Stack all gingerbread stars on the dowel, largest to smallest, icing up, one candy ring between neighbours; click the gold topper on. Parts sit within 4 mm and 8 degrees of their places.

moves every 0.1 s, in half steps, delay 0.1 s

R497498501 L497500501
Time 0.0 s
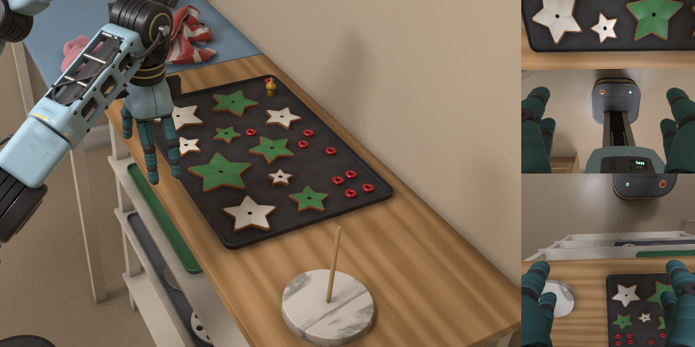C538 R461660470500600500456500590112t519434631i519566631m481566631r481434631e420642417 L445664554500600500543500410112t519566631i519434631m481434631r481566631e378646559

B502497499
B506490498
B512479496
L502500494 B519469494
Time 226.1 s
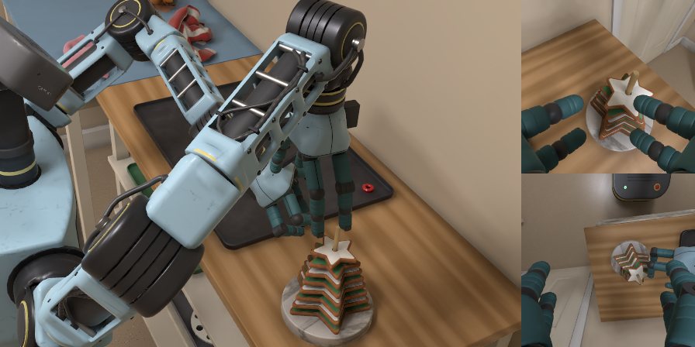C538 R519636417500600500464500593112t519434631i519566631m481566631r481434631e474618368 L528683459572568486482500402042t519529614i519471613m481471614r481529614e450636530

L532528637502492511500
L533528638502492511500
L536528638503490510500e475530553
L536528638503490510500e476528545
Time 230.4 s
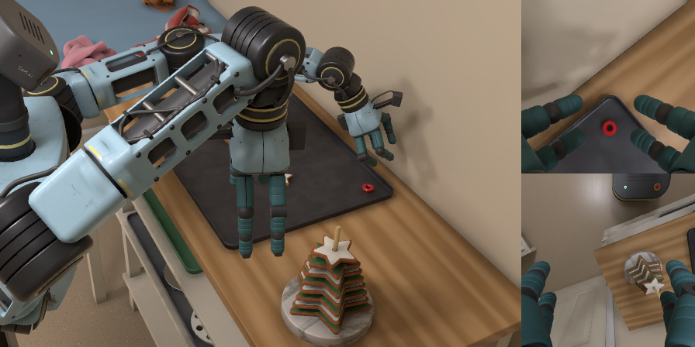C538 R502636407500600500489500599112t519434631i519566631m481566631r481434631e445618371 L572704531554583486476500403043t519530614i519471614m481470614r481530614e467661553

hold
hold
hold
L497514501t500495495i500505495m500505495r500495495
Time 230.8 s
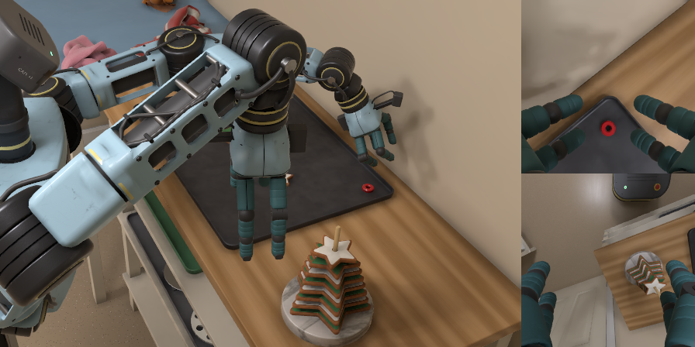C538 R502636407500600500489500599112t519434631i519566631m481566631r481434631e445618371 L572704531554583487476500403043t519530614i519471614m481470614r481530614e467661553

L499530497501500503500t500491495i500509495m500509495r500491495
L499554497502500505500m500509496r500491496
L500570496502500505500t500500499i500501499m500501499r500499499
L497572497t500497498i500505497m500505497r500495497
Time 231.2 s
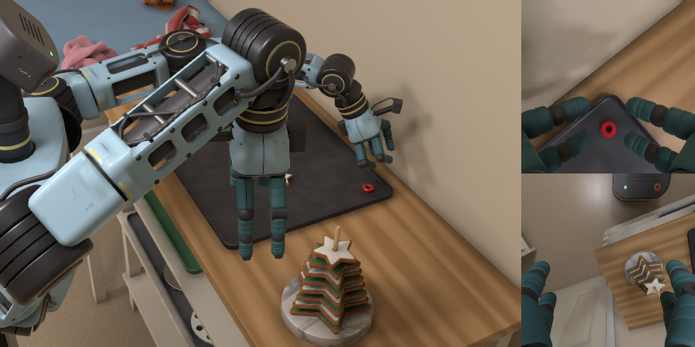C538 R502636407500600500489500599112t519434631i519566631m481566631r481434631e445618371 L572709531553584487476500403028t519522609i519478609m481478609r481522609e467663553

L497562497501502503500t500499499i500502499m500502499r500498499
L496540498t500496499i500505498m500505498r500495498
L496520498t500496498i500506497m500506497r500494497
L496508498t500495498i500507497m500507497r500493497
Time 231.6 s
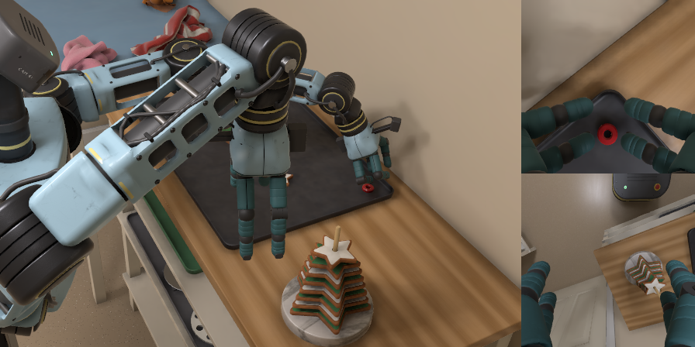C538 R502636407500600500489500599112t519434631i519566631m481566631r481434631e445618371 L572719530551585487476500403023t519520608i519481608m481481608r481519608e468667552

Lt500500501i500500501m500500501r500500501
Li500497503m500497503r500503503
Lt500502502
L497496501
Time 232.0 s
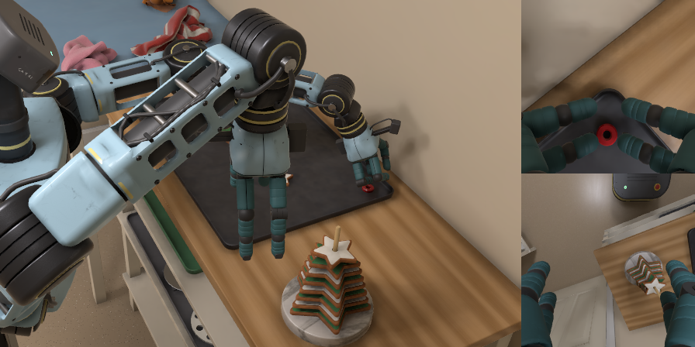C538 R502636407500600500489500599112t519434631i519566631m481566631r481434631e445618371 L572719530551585487476500403020t519519608i519483608m481483608r481517608e468668552

L497484501
L497472501
L497472501
hold
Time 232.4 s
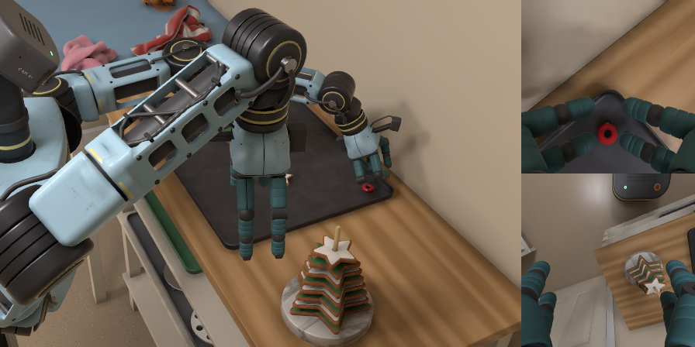C538 R502636407500600500489500599112t519434631i519566631m481566631r481434631e445618371 L572717530551585487476500403021t519519609i519481609m481481609r481519609e468667552

hold
hold
hold
Lt500506500i500494500m500494500r500506500
L496498498t500516509i500482510m500482510r500518510
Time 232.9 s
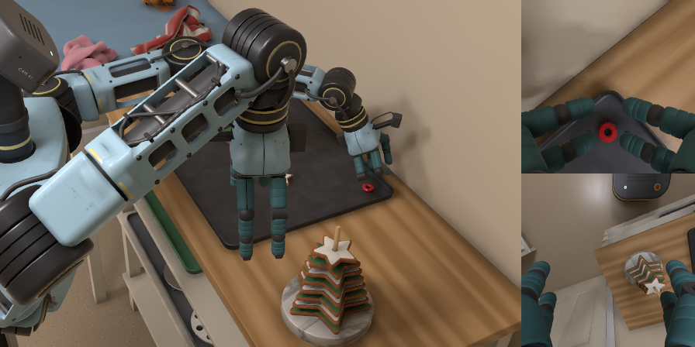C538 R502636407500600500489500599112t519434631i519566631m481566631r481434631e445618371 L572716530551585487476500403022t519519609i519481609m481481609r481519609e468666552

Lt500523519i500475521m500475521r500525521
Lt500535520i500463520m500463520r500537520
Lt500531513i500467513m500467513r500533513
Lt500520505
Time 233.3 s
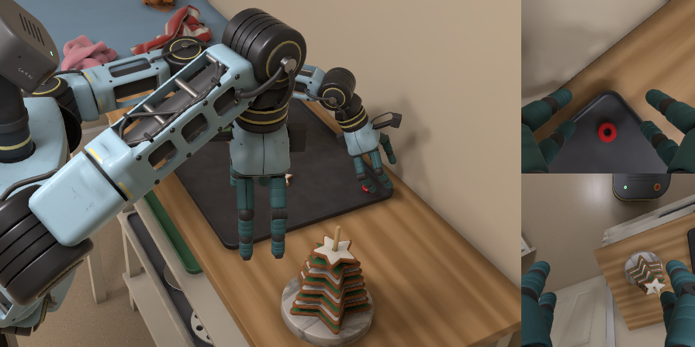C538 R502636407500600500489500599112t519434631i519566631m481566631r481434631e445618371 L572716530551585487476500403083t519550629i519451629m481451629r481549629e468666552

hold
Lt500504500i500496500m500496500r500505500
Li500498500m500498500r500502500
Lt500496500i500506500m500506500r500494500
Lt500488500i500512500m500512500r500488500
hold
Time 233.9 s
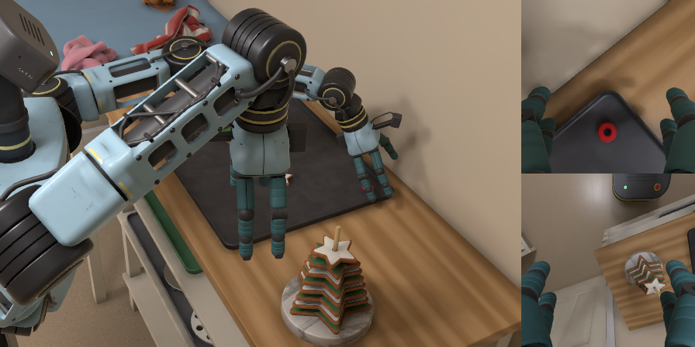C538 R502636407500600500489500599112t519434631i519566631m481566631r481434631e445618371 L572716530551585487476500403112t519565631i519435631m481435631r481565631e468666552

Lt500490499i500511499m500511499r500489499
Lt500490500i500511500m500511500r500489500
Lt500489497i500511497m500511497r500489498
Lt500488490i500512490m500512490r500488490
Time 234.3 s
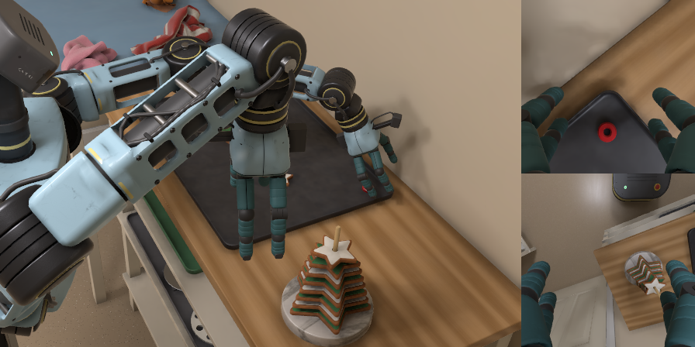C538 R502636407500600500489500599112t519434631i519566631m481566631r481434631e445618371 L572716530551585487476500403085t519550631i519449631m481449631r481551631e468666552

Lt500486485i500514485m500514485r500486486
Lt500485484i500515483m500515483r500484483
Lt500488488i500513487m500513487r500487487
Lt500491492i500510491m500510491r500490490
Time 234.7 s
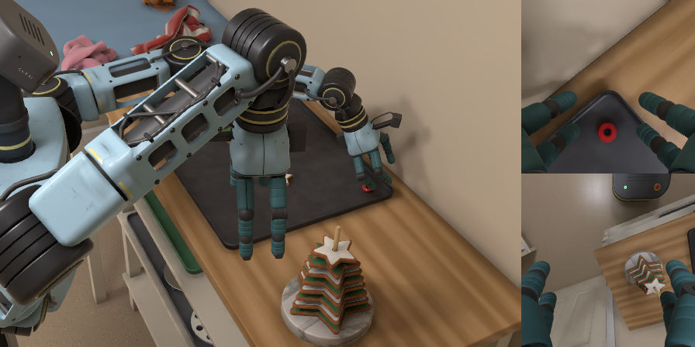C538 R502636407500600500489500599112t519434631i519566631m481566631r481434631e445618371 L572716530551585487476500403051t519533618i519466619m481466619r481534619e468666552

Lt500492496i500509495m500509495r500492494
Lt500493498i500508497m500508497r500492497
Lt500498499i500502498m500502498r500498498
Lt500499499i500501499m500501499r500498499
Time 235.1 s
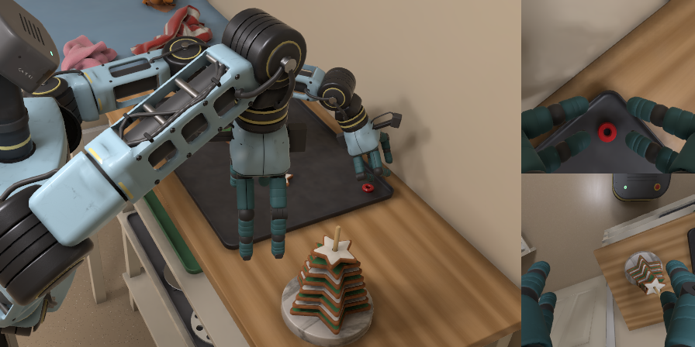C538 R502636407500600500489500599112t519434631i519566631m481566631r481434631e445618371 L572716530551585487476500403028t519522610i519477610m481477610r481523610e468666552

Lt500497498i500504498m500504498r500497498
Lt500498500i500503500m500503500r500497500
Lt500498499i500503499m500503499r500497499
Lt500501501i500500501m500500501r500500501
Lt500500501r500500501
Lt500500501
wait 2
L497512501
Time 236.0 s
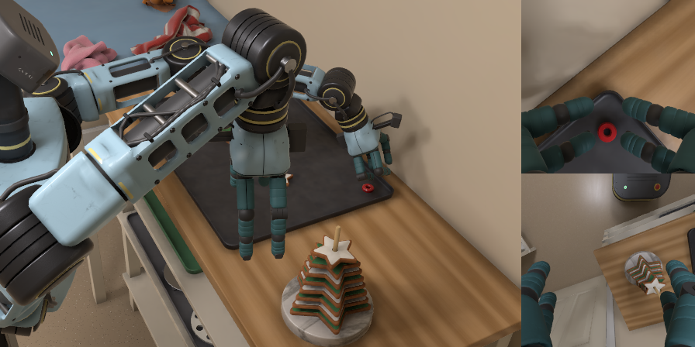C538 R502636407500600500489500599112t519434631i519566631m481566631r481434631e445618371 L572716530551585487476500403022t519519609i519480609m481480609r481519609e468666552

L495526502
L495538502
L494542504499498502500
L495542502
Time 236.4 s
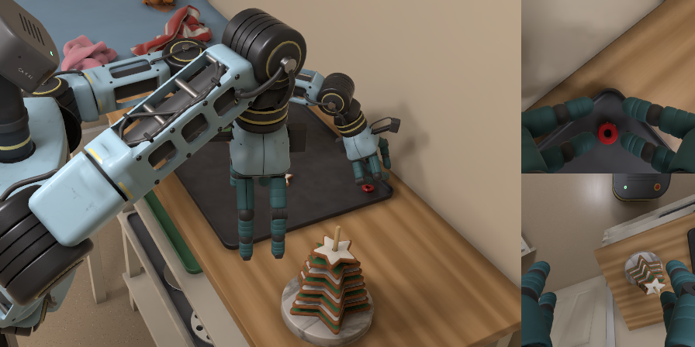C538 R502636407500600500489500599112t519434631i519566631m481566631r481434631e445618371 L572720531551585487476500403022t519519609i519480609m481480609r481519609e468667552

L496536500
L496526500500500500500
hold
hold
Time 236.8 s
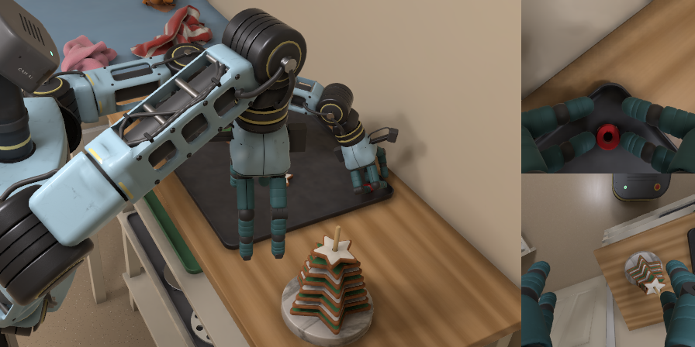C538 R502636407500600500489500599112t519434631i519566631m481566631r481434631e445618371 L572725531551585487476500403022t519519609i519480609m481480609r481519609e468670552

hold
hold
L499498497t500495500i500505500m500505500r500495500
L501498498
Lt500495500i500505500m500505500r500495500
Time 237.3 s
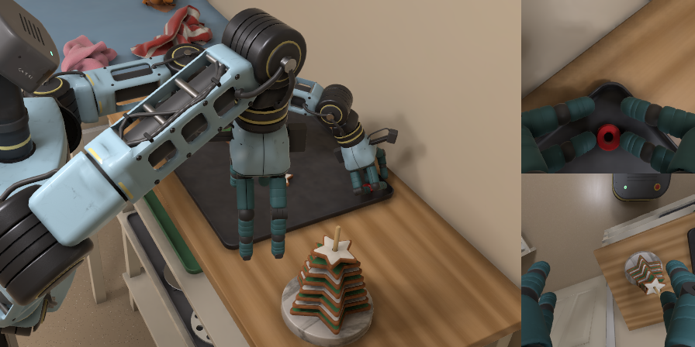C538 R502636407500600500489500599112t519434631i519566631m481566631r481434631e445618371 L572725531551585487476500403018t519517609i519482609m481482609r481517609e468670552

Lt500495500i500505500r500495500
Lt500495500i500505500m500500499r500500499
Lt500499499i500501499m500502498r500498498
L497498501t500500498i500502497m500505497r500496497
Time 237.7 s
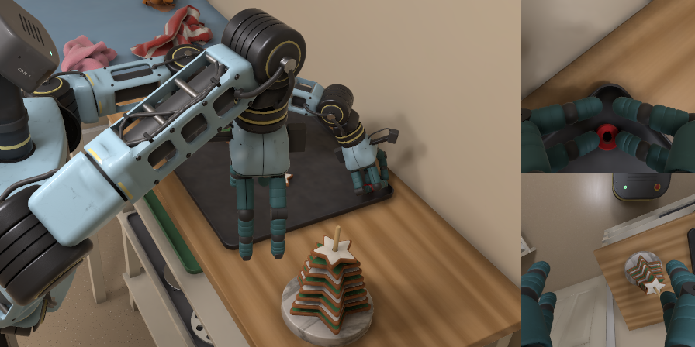C538 R502636407500600500489500599112t519434631i519566631m481566631r481434631e445618371 L572725531551585487476500403006t519511609i519488609m481484610r481515610e469670552

L497494501r500495497
L498478499i500502498
L495458496t500499499i500502499m500506497r500495497
L489432478i500502499r500494496
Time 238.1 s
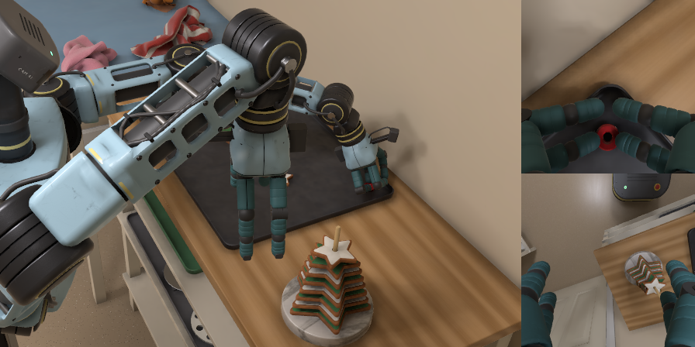C538 R502636407500600500489500599112t519434631i519566631m481566631r481434631e445618371 L572724531551585487476500403006t519511607i519489607m481485609r481514609e469670552

L481414456500502500500t500498499i500502499m500507496
L472410426t500497499i500503498m500505497r500495497
L465416406501502503500i500503499r500497499
L460422393501502503500t500502502i500498503m500498503r500502503
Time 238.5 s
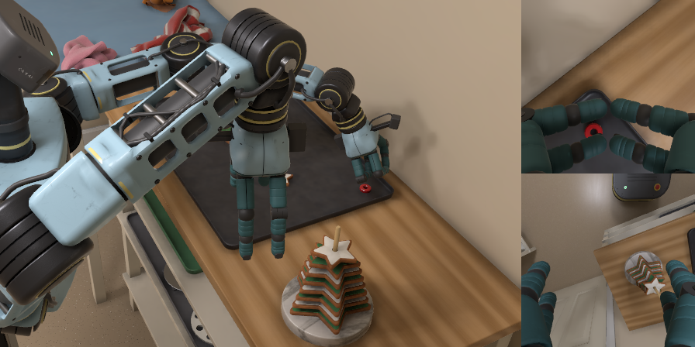C538 R502636407500600500489500599112t519434631i519566631m481566631r481434631e445618371 L570712523551585487476500403001t519509606i519492605m481492605r481508605e468664552

L458426386500502504500t500501501i500500502m500500502r500500502e503448467
L458428386500504504500t500501502i500498503m500498503r500502503
L456428385t500499500i500502500m500501500r500499500
L458426386501504503500t500497499i500504498m500504498r500496498
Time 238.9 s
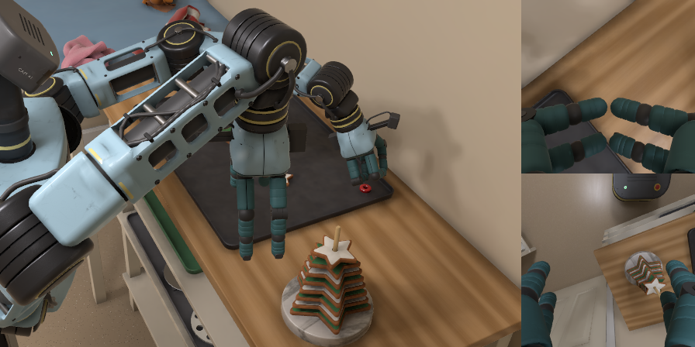C538 R502636407500600500489500599112t519434631i519566631m481566631r481434631e445618371 L564700506549586487474500403002t519510608i519491608m481491608r481509607e468656549

L458426386501504503500t500500501i500499501m500500501r500501501
L458428386
L458428386500502504500m500498502
L458428386
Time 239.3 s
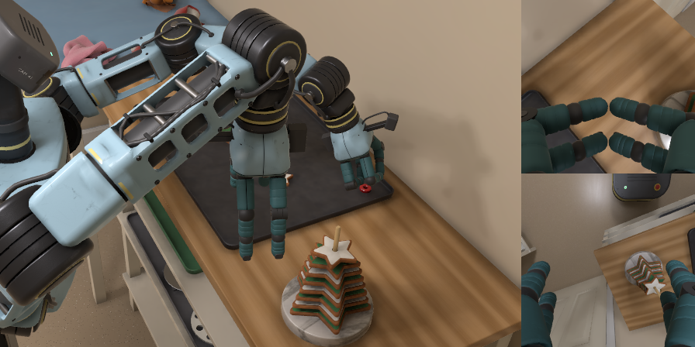C538 R502636407500600500489500599112t519434631i519566631m481566631r481434631e445618371 L557688488548587487473500404001t519509609i519491608m481492608r481509608e468649541

L458428386501504503500r500500501
L457432383499504502500
L454440380499504502500
L453456377
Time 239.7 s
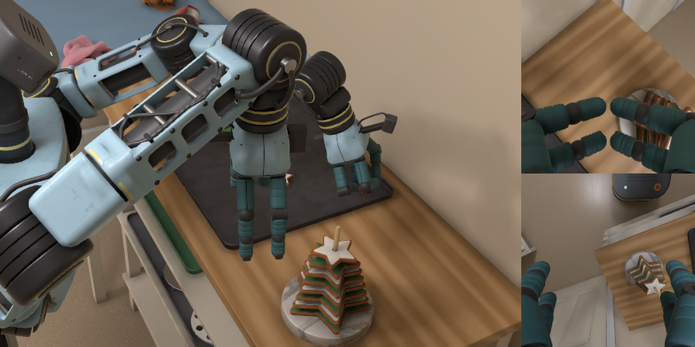C538 R502636406500600500489500599112t519434631i519566631m481566631r481434631e445618371 L551678469546588486471500404003t519509609i519490609m481491609r481510609e469644528

L455474378501502503500
L460490393
L467500413500502500500
L477502445
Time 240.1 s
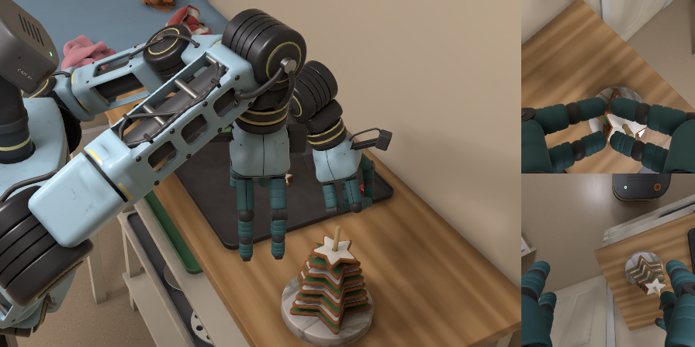C538 R502636406500600500489500599112t519434631i519566631m481566631r481434631e445618371 L544673450545588486470500405003t519509609i519490609m481491609r481510609e468642513

hold
hold
hold
hold
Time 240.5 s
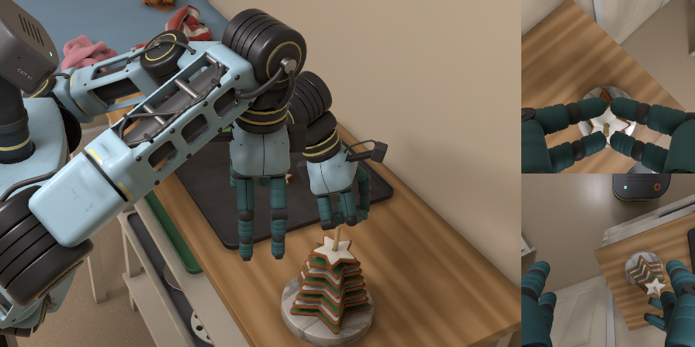C538 R502636407500600500489500599112t519434631i519566631m481566631r481434631e445618371 L543674445545588486470500405003t519509609i519490609m481491609r481510609e467642508

hold
hold
L496500505
hold
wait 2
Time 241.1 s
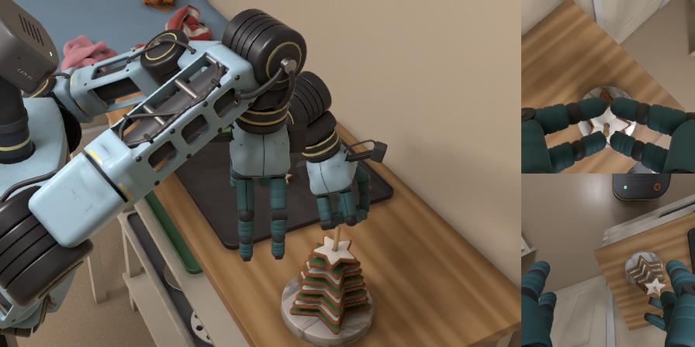C538 R502636406500600500489500599112t519434631i519566631m481566631r481434631e445618371 L543674445545588486470500405003t519509609i519490609m481491609r481510609e467642509

hold
L487478505t500510500i500490500m500490500r500510500
L471460512
L443456533i500492500r500508500
L425470556e478454595
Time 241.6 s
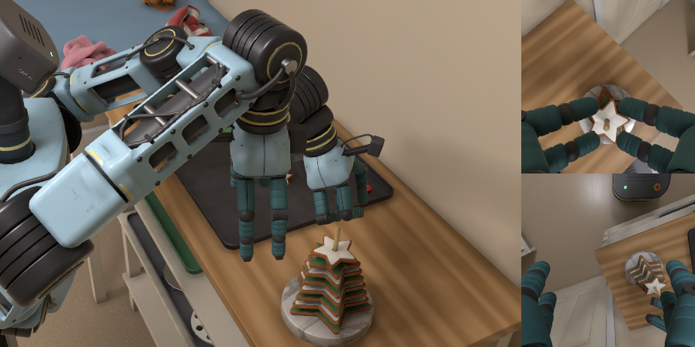C538 R502636406500600500489500599112t519434631i519566631m481566631r481434631e445618371 L540671446545588486470500405018t519518609i519483609m481483609r481517609e467640510

L446504584
L484536603500498500500
L522562615
L545574618499496502500
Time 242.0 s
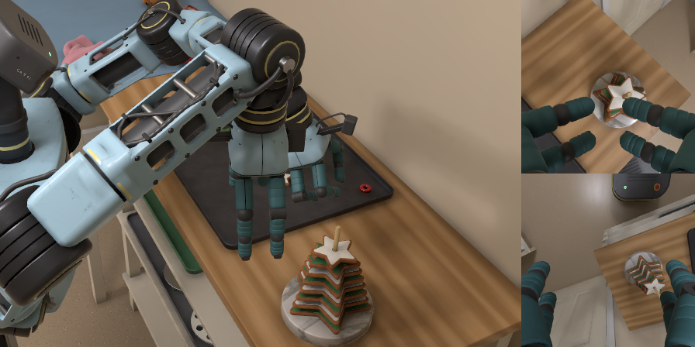C538 R502636407500600500489500599112t519434631i519566631m481566631r481434631e445618371 L534671459547587486470500405022t519519609i519481609m481481609r481519609e464635526

L554576617
L554576615498496499500
L556576616
L556576616500498496500
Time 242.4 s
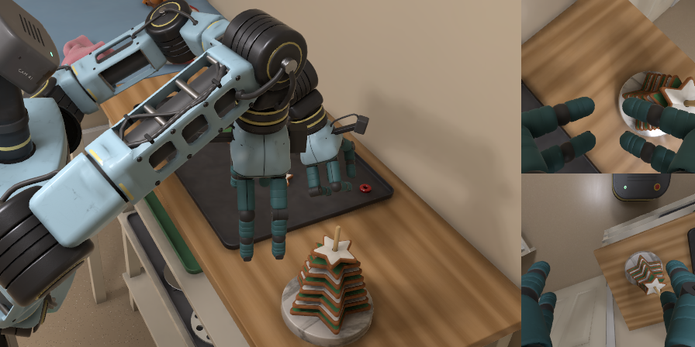C538 R502636406500600500489500599112t519434631i519566631m481566631r481434631e445618371 L543683477546587486472500404022t519519609i519481609m481481609r481519609e465641539

L558578617
L556578616502496496500
L556578616
L556576616499496497500
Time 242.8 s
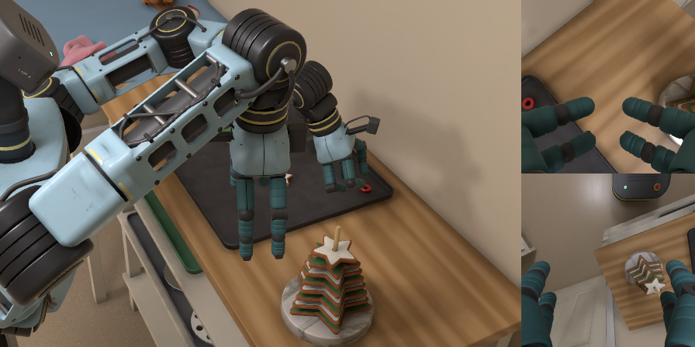C538 R502636407500600500489500599112t519434631i519566631m481566631r481434631e445618371 L552695495548587486473500404022t519519609i519481609m481481609r481519609e465649549

L557574614499496497500
L559574615500496496500e506548518
L557576614
L555574613
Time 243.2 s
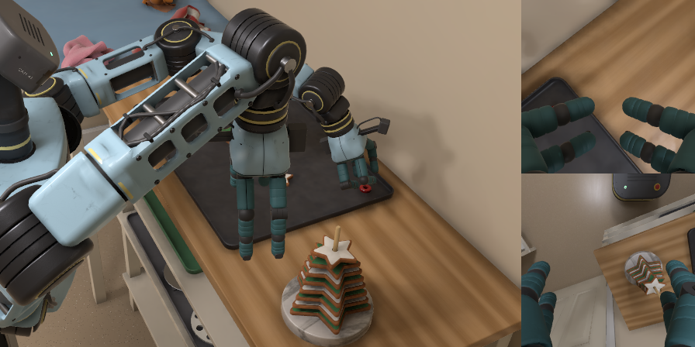C538 R502636407500600500489500599112t519434631i519566631m481566631r481434631e445618371 L562707513549586487475499403022t519519609i519481609m481481609r481519609e466657553

L550566600500498496500
L540554581
L526534554
L513516527501498498500
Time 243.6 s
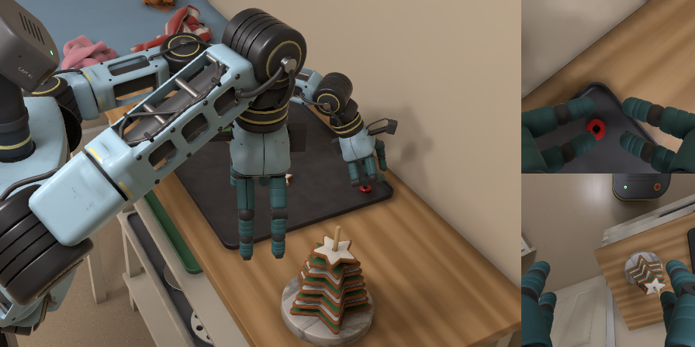C538 R502636407500600500489500599112t519434631i519566631m481566631r481434631e445618371 L570718528550586487475499403022t519519609i519481609m481481609r481519609e467665554

hold
L499500502
hold
hold
hold
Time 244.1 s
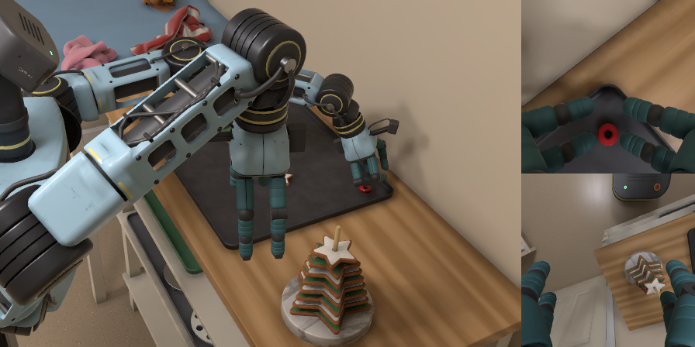C538 R502636407500600500489500599112t519434631i519566631m481566631r481434631e445618371 L571719530550586487476500403022t519519609i519481609m481481609r481519609e468667553

hold
L497498497
hold
hold
hold
L498498499
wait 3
